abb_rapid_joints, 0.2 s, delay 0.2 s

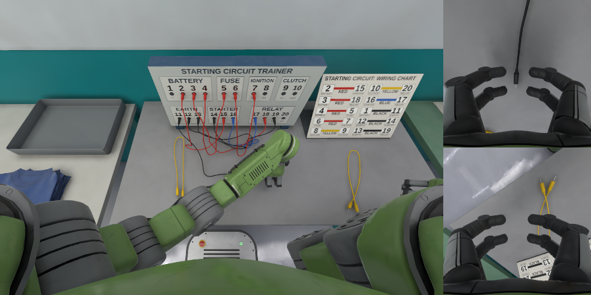R joints 71 -1 68 47 59 -143 -75, 248 -642 980, 6 -3 -100, 48 88 0, 32, tips 19 -24 131, 18 24 131, -18 24 131, -18 -24 131. L joints -52 9 41 49 143 118 13, 382 -206 863, 0 -7 -100, 100 1 0, 33, tips 19 25 131, 18 -24 131, -18 -24 131, -18 24 131. Torso joints 760. Base. Head 0 60. Camera 99 -3 1590, 50 0 -87, 0 -100 0
T_ROB_R: MoveAbsJ [70.9,-1.3,68.0,46.8,58.9,-142.6,-75.0], vmax, fine, tool0;
T_ROB_R: g_MoveTo 32.5;
T_ROB_R: Set_thumb [18.8,-24.2,130.8];
T_ROB_R: Set_index [18.4,24.3,130.7];
T_ROB_R: Set_middle [-18.4,24.2,130.6];
T_ROB_R: Set_ring [-18.4,-24.4,130.8];
T_ROB_L: MoveAbsJ [-52.0,9.4,41.2,48.5,142.6,117.9,13.2], vmax, fine, tool0;
T_ROB_L: g_MoveTo 33.2;
T_ROB_L: Set_thumb [18.8,24.8,130.8];
T_ROB_L: Set_index [18.4,-24.4,130.8];
T_ROB_L: Set_middle [-18.4,-24.3,130.7];
T_ROB_L: Set_ring [-18.4,24.2,130.6];
Set_torso [759.7];
Set_base [0.0,0.0,0.0];
Set_head [0.1,60.0];

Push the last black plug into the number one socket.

T_ROB_R: MoveAbsJ [70.9,-1.3,67.4,47.1,58.5,-142.1,-75.4], vmax, fine, tool0;
T_ROB_R: Set_thumb [18.8,-24.1,130.8];
T_ROB_R: Set_index [18.4,24.4,130.7];
T_ROB_R: Set_middle [-18.4,24.3,130.5];
T_ROB_R: Set_ring [-18.4,-24.3,130.7];
T_ROB_L: MoveAbsJ [-52.0,10.3,38.6,45.4,146.4,111.1,15.1], vmax, fine, tool0;
T_ROB_L: g_MoveTo 20.6;
T_ROB_L: Set_thumb [18.8,18.1,129.9];
T_ROB_L: Set_index [18.4,-17.0,129.3];
T_ROB_L: Set_middle [-18.4,-16.9,129.2];
T_ROB_L: Set_ring [-18.4,16.9,129.1];
Set_torso [762.8];
Set_base [0.0,0.1,0.0];
